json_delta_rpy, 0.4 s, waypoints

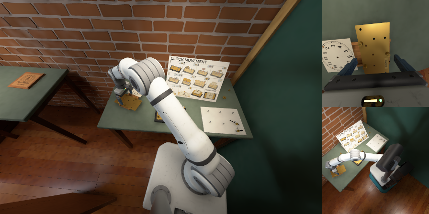R 416 559 68, -1 -1 -100, -98 17 1, 110. Base. Camera -8 169 708, 53 15 -83, 27 -96 0

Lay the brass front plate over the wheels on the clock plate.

{"arm": {"position": {"x": 0.9, "y": 0.4, "z": -43.3}, "rotation": {"roll": 0.3, "pitch": -0.2, "yaw": 0.1}}}
